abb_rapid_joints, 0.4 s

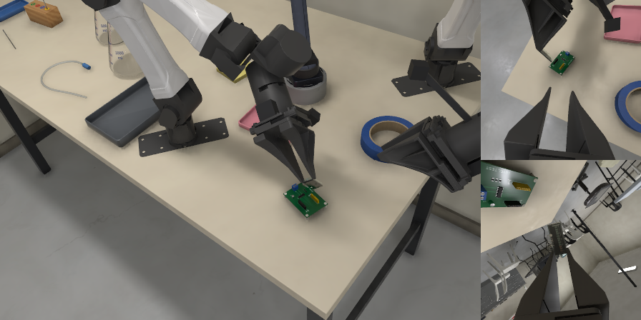R joints 49 -21 144 5 130 58, 335 -103 109, 88 4 -47, 21 86 46, 17. L joints 21 26 87 65 43 65, 352 25 142, -24 -69 -68, -74 59 -34, 28. Camera 798 -251 678, -68 6 -73, 21 97 -11
T_ROB_R: MoveAbsJ [49.4,-21.1,144.1,5.1,129.9,58.2], vmax, fine, tool0;
T_ROB_R: g_MoveTo 17.3;
T_ROB_L: MoveAbsJ [21.0,25.6,87.2,64.9,43.0,65.4], vmax, fine, tool0;
T_ROB_L: g_MoveTo 28.4;

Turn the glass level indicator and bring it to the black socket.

T_ROB_R: MoveAbsJ [54.6,-11.8,143.0,-9.1,140.9,68.9], vmax, fine, tool0;
T_ROB_R: g_MoveTo 16.3;
T_ROB_L: MoveAbsJ [17.7,28.7,84.9,68.1,38.7,75.8], vmax, fine, tool0;
